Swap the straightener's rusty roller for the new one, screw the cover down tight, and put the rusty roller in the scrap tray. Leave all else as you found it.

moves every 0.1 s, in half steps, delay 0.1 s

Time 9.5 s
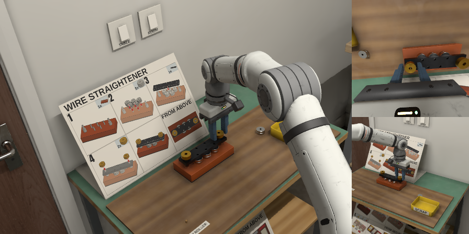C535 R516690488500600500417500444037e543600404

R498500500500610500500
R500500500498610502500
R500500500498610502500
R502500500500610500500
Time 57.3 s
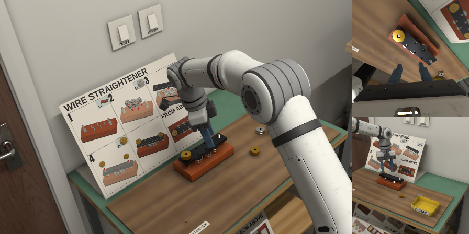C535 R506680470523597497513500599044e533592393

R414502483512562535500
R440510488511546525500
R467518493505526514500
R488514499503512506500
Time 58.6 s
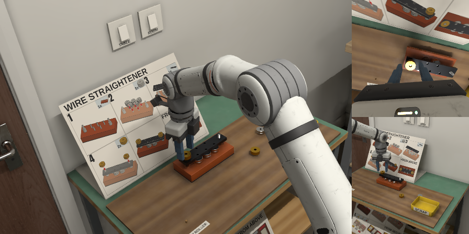C535 R490687467500600500552500586044e531591392

hold
hold
R500498500500500500478
hold
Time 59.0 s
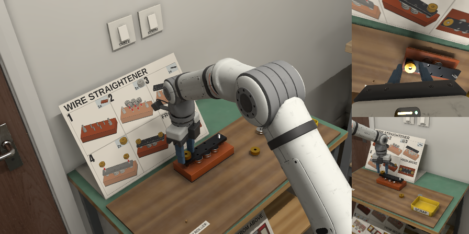C535 R490690467500600500552500586044e531592393

hold
hold
hold
hold
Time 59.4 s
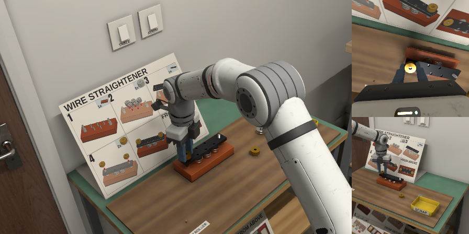C535 R490689467500600500552500586028e531592393

hold
R502500500500500500490
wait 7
R502500500500456500500
R502500500500410500500
R502500500500390500500
R502500500500388500500
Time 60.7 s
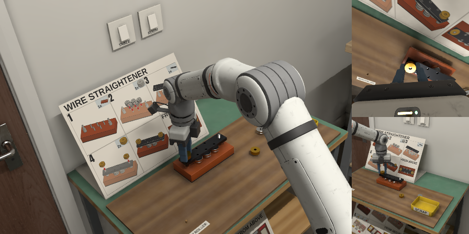C535 R490689467500600500523500597028e531592393

R502500500502388500500
R502500500502390500500
R502500500500390500500
R502500500500388500500
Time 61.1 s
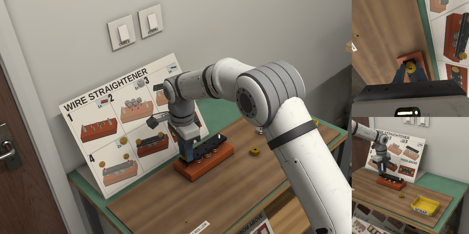C535 R490689466500600499446500584028e531592393

R502500500500388500500
R502500500500390500500
R502500500502390500500
R502500500502390500500
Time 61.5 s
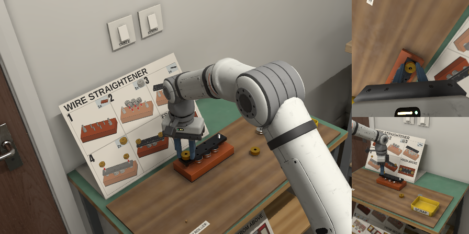C535 R490689466500600499402500519028e531592393

R502500500500390500500
R500500500500390500500
R500500500500390500500
R500500500500390498500
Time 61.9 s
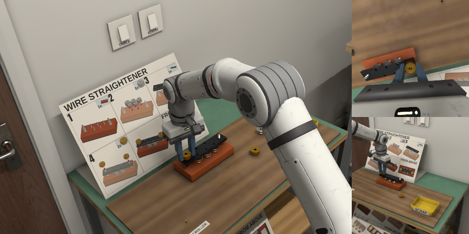C535 R490689466500600500418500442028e531592393

R500500500502390500500
R500500500502390500500
R500500500502390500500
R500500500502390500500
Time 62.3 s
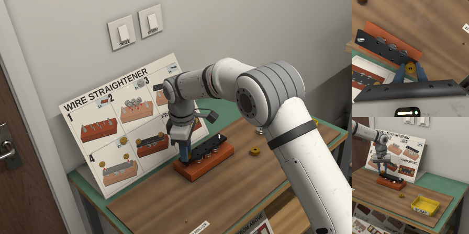C535 R490689466500600500485500401028e531592393

R500500500502390500500
R500500500502390500500
R500500500502390500500
R500500500502390500500
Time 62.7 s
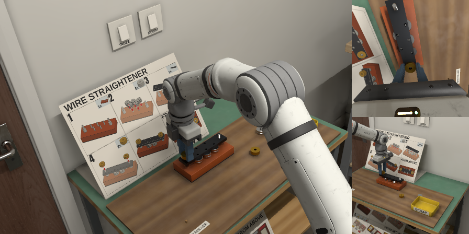C535 R490689467500600500561500421028e531592392

R500500500502390500500
R500500500502398500510
R500500500500434500509
hold
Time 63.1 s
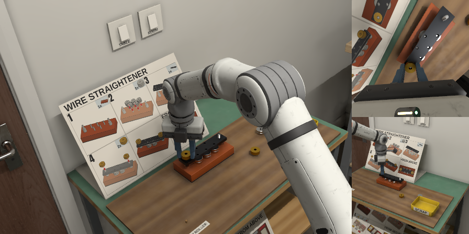C535 R490689467500600501599500487028e531592392

R500500500500496500500
R500498500500508500500
R500498500500546500500
R500500500500586500500
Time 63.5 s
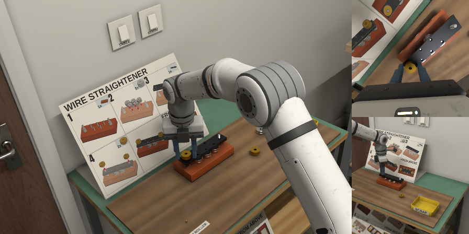C535 R490689466500600500600500497037e531592392

R502500500500606500500
R502500500500608500500
R500500500500610500500
R500500500500610500500
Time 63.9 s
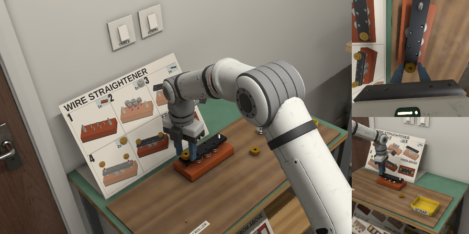C535 R490689467501600500574500433037e531592392

R500498500500610500500
R500498500500610500500
R500500500500610500500
R500500500500610500500
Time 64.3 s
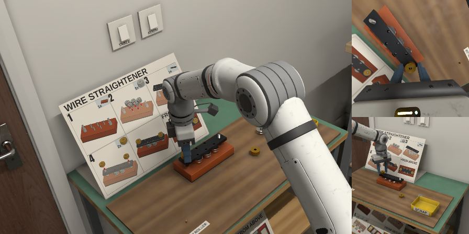C535 R490689467501600500503500400037e531592392

R502500500500610500500
R502500500500610502500
R500500500500610502500
R500500500500610500500
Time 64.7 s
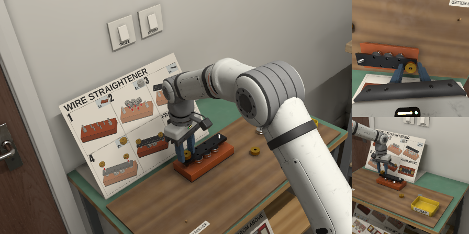C535 R490689467501600500430500429037e531592393

R500500498498610500500
R500500498498608500500
R500498500500608500500
R500500500500610500500
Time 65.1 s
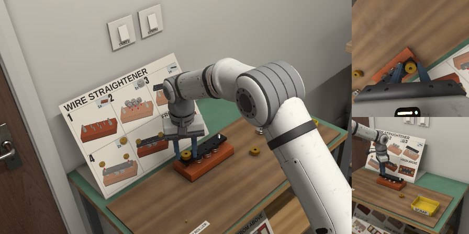C535 R490689466500600499400500501037e531592393

R500500500500610502500
R500500500500610502500
R500498500500610500500
R500498500500610500500
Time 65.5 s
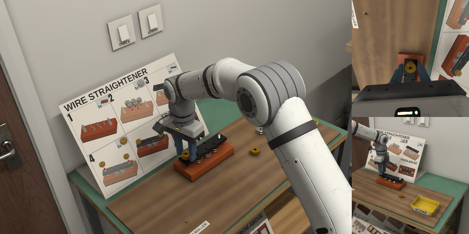C535 R490689467499600499431500573037e531592393

R500500500500610500500
R500500500500610500500
R500500500500610500500
R500498500500602502500
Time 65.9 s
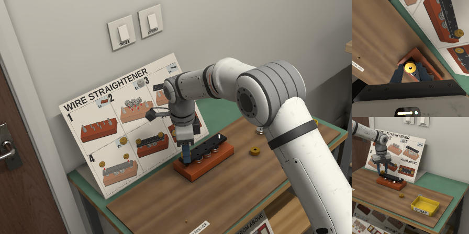C535 R490689467500600500505500600037e531592392

R500498500500564502500
R500498500500524500500
R500500500
hold
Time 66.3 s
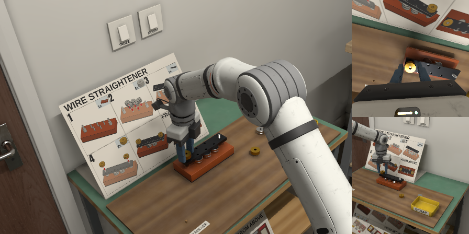C535 R490689467499600500552500586037e531592392

R500500500500500500485
hold
hold
hold
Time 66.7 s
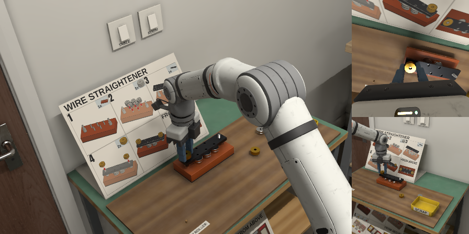C535 R490689466500600500552500586029e531592392

R500500500500492500500
R500500500500456500500
R500500500500414500490
R500500500500394500500
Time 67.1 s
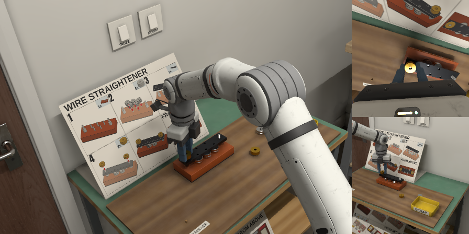C535 R490689467499600500540500592029e531592392

R500500500500390500500
R500500500502390500500
R500500500502390500500
R500500500502390500500
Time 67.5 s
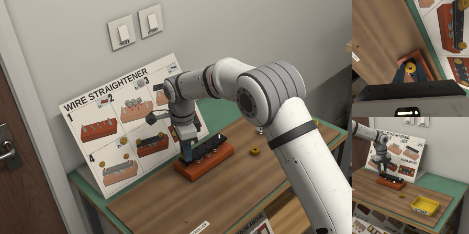C535 R490689466500600499463500593028e531592393

R500500500500390500500
R502500500500390500500
R502500500500390500500
R502500500500390500500
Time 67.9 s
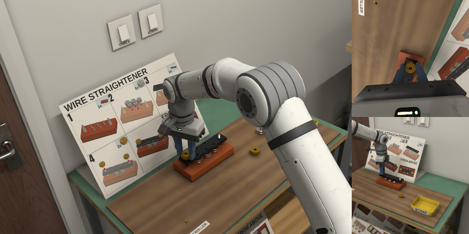C535 R490689466500600499407500538028e531592393

R502500500500390500500
R502500500502390500500
R502500500502390500500
R502500500500390500500
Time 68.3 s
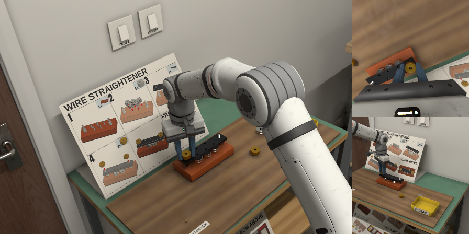C535 R490689466500600499409500459028e531592393

R502500500500390498500
R502500500500390498500
R500500500502390498500
R500500500502390500500
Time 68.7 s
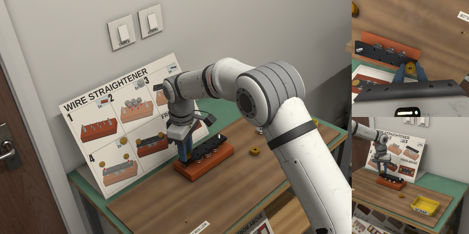C535 R490689466500600499466500406028e531592393

R500500500502390500500
R500500500502390500500
R500500500502390500500
R500500500502390500500
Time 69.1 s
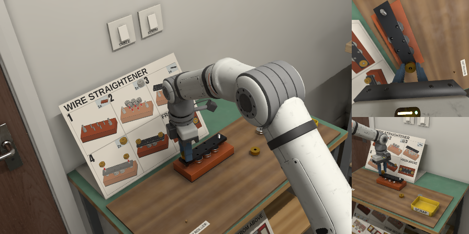C535 R490689467501600500544500410028e531592392

R500500500500390500500
R500500500500390500500
R500500500500398500510
R500500500500436500509
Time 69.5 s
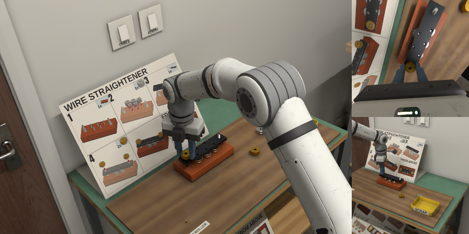C535 R490689467500600500595500470028e531592392

R500500500500476500500
hold
R500498500500508500500
R500498500500544500500
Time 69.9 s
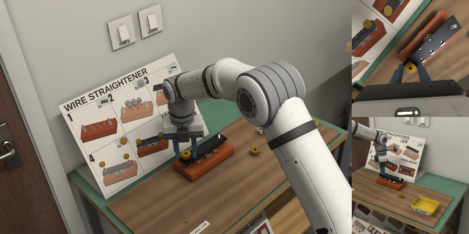C535 R490689467500600500600500498037e531592392

R500498500500584500500
R502500500500606500500
R502500500500610500500
R500500500500610500500
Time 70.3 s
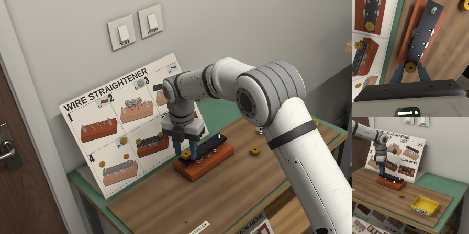C535 R490689467500600500586500450037e531592392

R500500500500610500500
R500500500500610500500
R500500500500610500500
R500498500500610500500
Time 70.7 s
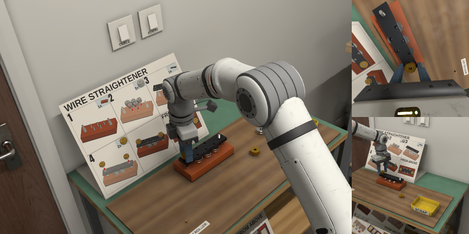C535 R490689467501600500523500403037e531592392

R500500500500610500500
R502500500500610502500
R502500500500610502500
R500498500498610500500
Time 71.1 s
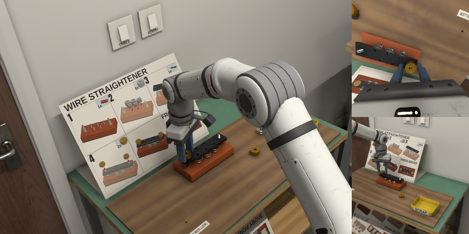C535 R490689467501600500446500416037e531592392

R498498500498610500500
R500500500500610500500
R502500498500610500500
R500500498500610500500
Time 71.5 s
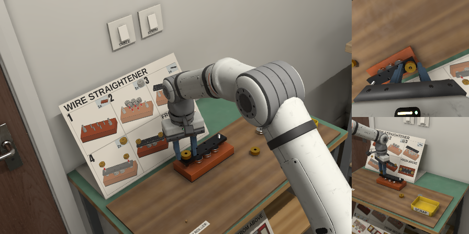C535 R490689467500600499402500481037e531592393

R500500500500610502500
R500500500500608502500
R500498500500610500500
R500500500500610500500
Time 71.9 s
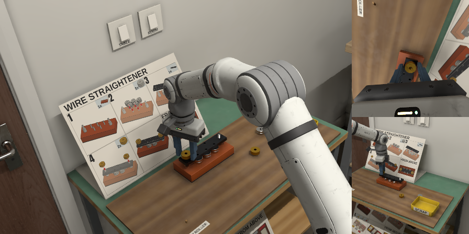C535 R490689466500600500418500558037e531592392

R500500500500610500500
R500500500500610502500
R500498500500610502500
R500498500500610500500
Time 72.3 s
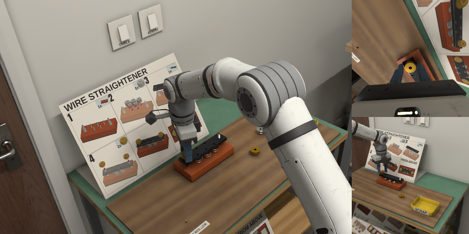C535 R490689467500600500485500599037e531592392

R500498500498602500500
R500500500500564500500
R500500500500524500500
R500500500
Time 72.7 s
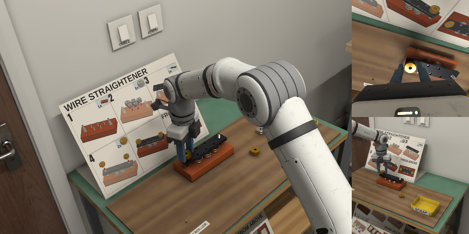C535 R490689467500600500550500586037e531592392

hold
R500500500500500500485
hold
hold
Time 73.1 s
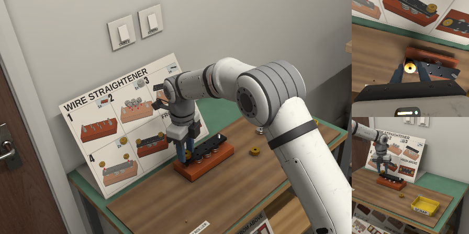C535 R490689467500600500552500585037e531592392

hold
R500500500500492500500
R500500500500454500500
R500500500500414500490
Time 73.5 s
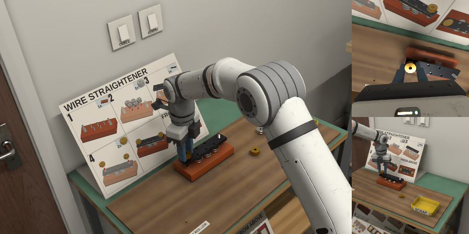C535 R490689467500600500550500586029e531592392

R500500500502394500500
R500500500502392500500
R500500500500390500500
R500500500500390500500
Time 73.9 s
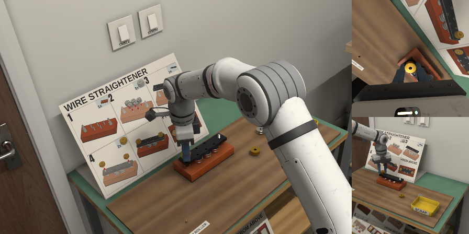C535 R490689466500600500483500599028e531592392

R502500500502390500500
R502500500502390500500
R502500500500390500500
R502500500500390500500
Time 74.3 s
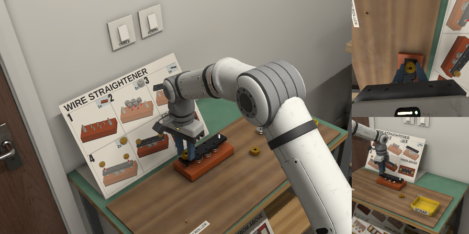C535 R490689466500600500417500556028e531592392

R502500500500390500500
R500500500500390500500
R500500500500390500500
R500500500502390500500
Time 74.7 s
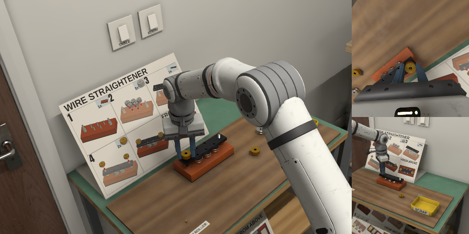C535 R490689466500600499402500479028e531592393

R500500500502390500500
R500500500500390500500
R500500500500390498500
R500500500502390500500
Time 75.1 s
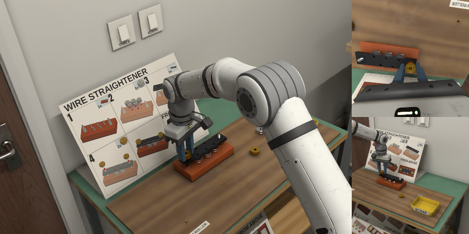C535 R490689466500600499448500415028e531592392

R500500500502390500500
R500500500502390500500
R500500500502390500500
R500500500502390500500
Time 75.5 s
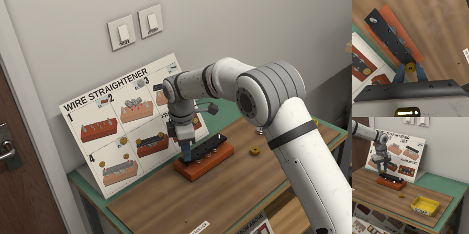C535 R490689466500600500525500403028e531592392

R500500500502390500500
R500500500502390500500
R500500500500390500500
R500500500500398500510
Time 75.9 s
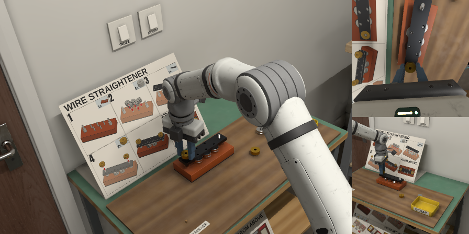C535 R490689467500600501587500451028e531592392

R500500500500434500509
hold
hold
R500498500500508500500
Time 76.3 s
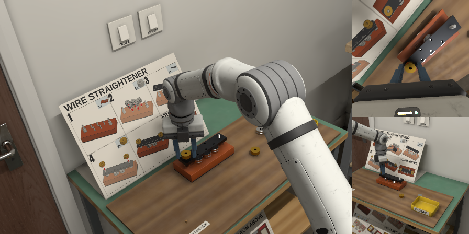C535 R490689467500600500600500499037e531592392

R500498500500546500500
R500498500500586500500
R502500500500606500500
R502500500500608500500
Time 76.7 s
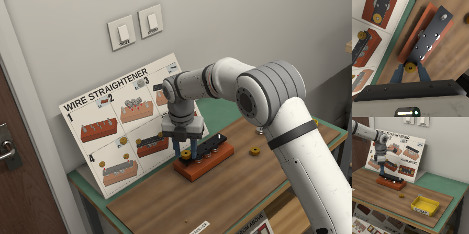C535 R490689467500600500594500467037e531592392

R500500500500610500500
R500500500500610500500
R500500500500610500500
R500500500500610500500
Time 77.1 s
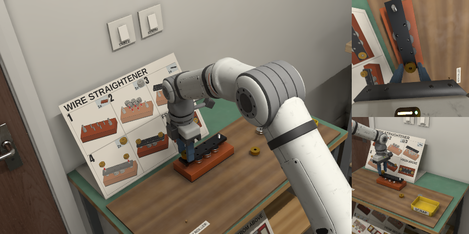C535 R490689467501600500542500409037e531592392

R500500500500610502500
R500500500500610502500
R502498500500610500500
R500498500498610500500
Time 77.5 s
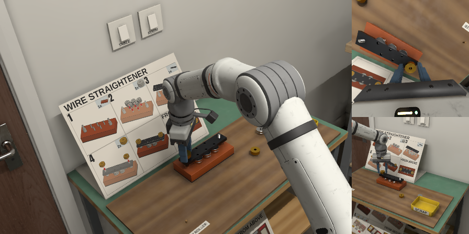C535 R490689467500600500464500407037e531592392

R500500500498610500500
R500500500500610500500
R500500498500610500500
R500500498500608502500
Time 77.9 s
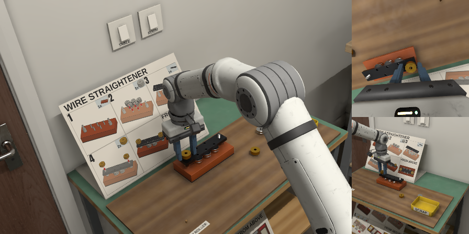C535 R490689467501600500408500462037e531592393

R502500500500610502500
R500498500500610500500
R500498500498610500500
R500500500498610500500
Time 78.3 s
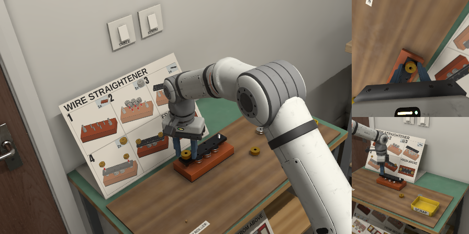C535 R490689467500600500408500540037e531592392

R500500500500610500500
R500500500500608500500
R500500500500610500500
R500500500500610500500
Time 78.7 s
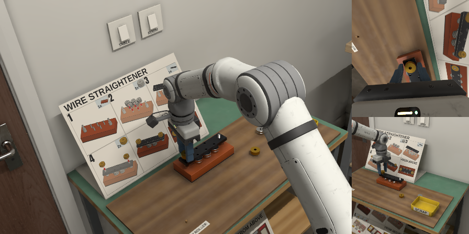C535 R490689466500600499465500594037e531592392

R500500500500610500500
R500498500500602502500
R500498500500566502500
hold
